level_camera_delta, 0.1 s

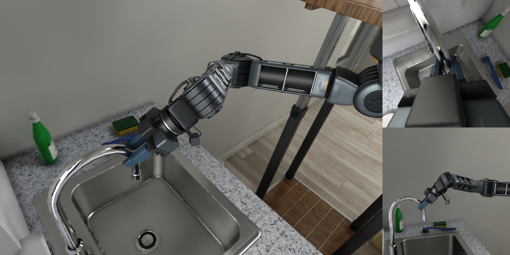R -106 455 397, -70 70 -13, -36 -18 92, 25. Camera 747, 6 67 74, 100 -8 0

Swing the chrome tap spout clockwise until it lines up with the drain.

R500501496500501500475
